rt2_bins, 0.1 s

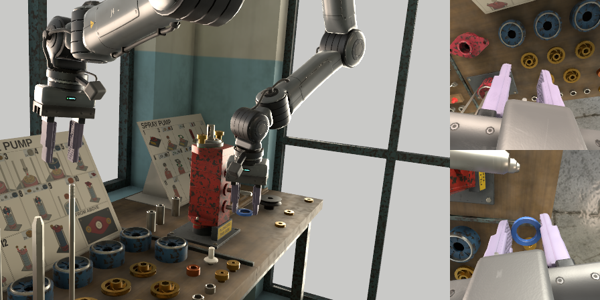R 110 -142 126, 9 -14 -99, -82 -58 0, 39. L 200 275 276, 6 7 -100, -7 -99 -7, 36. Base. Camera -564 612 452, 70 -69 -18, -69 -72 7

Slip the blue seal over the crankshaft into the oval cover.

0 132 128 149 128 128 128 166 128 128 128 128 128 128 157 128 128 128
